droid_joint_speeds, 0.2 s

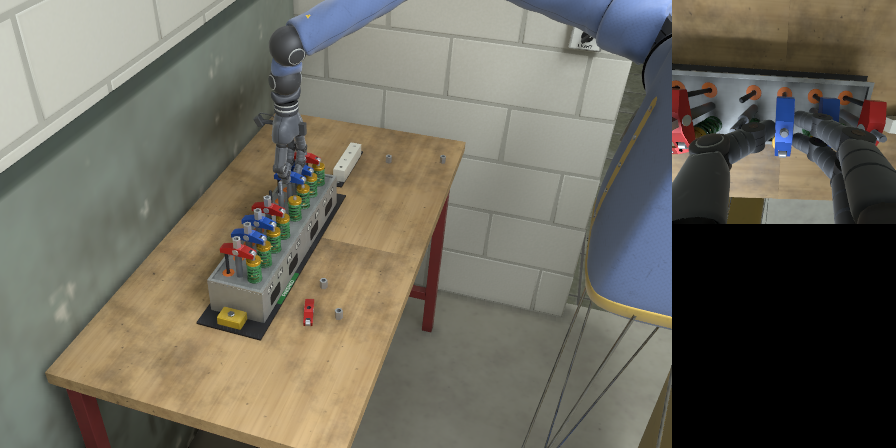R joints 101 26 -125 77 -63 15 -130, 915 -236 189, 0 -1 -100, 4 -100 1, 18, tips 0 -20 176, 15 20 178, -15 20 177. Torso joints 899. Base. Camera 251 1156 1162, 29 -75 -60, -93 -36 0

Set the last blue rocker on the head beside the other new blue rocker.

[-0.03, -0.01, 0.00, -0.01, 0.02, -0.02, 0.00, 0.98, 0.000, 0.000, 0.000, 0.000, 0.000, 0.000, 0.000, 0.000, 0.000, 0.000, 0.000, 0.000, 0.00]
